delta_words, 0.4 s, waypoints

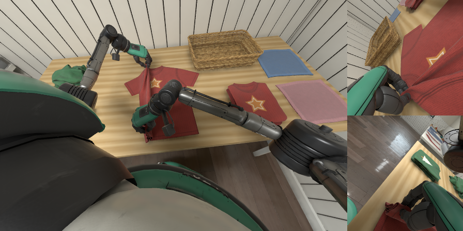R -128 434 184, -4 100 0, -99 -4 -14, 0, tips 15 44 121, 19 60 125, 4 58 125, -13 54 122, -28 55 109. L -188 436 592, 0 98 21, -99 3 -13, 0, tips 16 -45 121, 18 -61 126, 4 -58 125, -12 -54 122, -28 -56 109. Base. Head 26 54. Camera 493, -4 87 50, 100 5 0

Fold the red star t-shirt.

R right 40 up 40 away 5 tipaway 0t504524487i500480492m500491496r500500500l500500500 L right 40 up 39 away 6t503476487i501521492m500509496r500500500l500499500
